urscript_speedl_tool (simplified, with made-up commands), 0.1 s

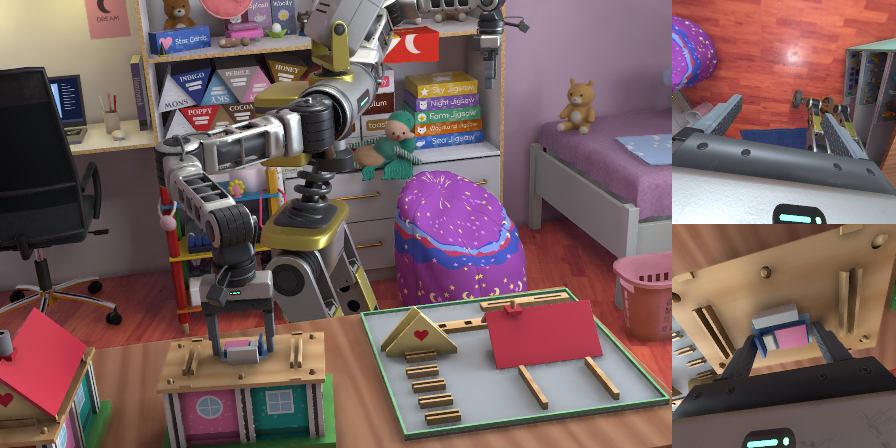R -191 658 1166, 0 100 1, -100 0 -3, 76. L 383 457 2157, 0 100 0, -24 0 -97, 110. Base. Camera 1608, -2 36 93, 100 6 0

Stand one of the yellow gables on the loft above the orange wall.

right: speedl(in_tool([-0.001, 0.001, -0.074, 0.00, 0.00, 0.00]), a=5)
right: rq_move(78)
left: speedl(in_tool([0.000, 0.000, 0.000, 0.00, 0.00, 0.00]), a=5)
left: rq_move(0)
set_base([0.000, 0.000, 0.00])
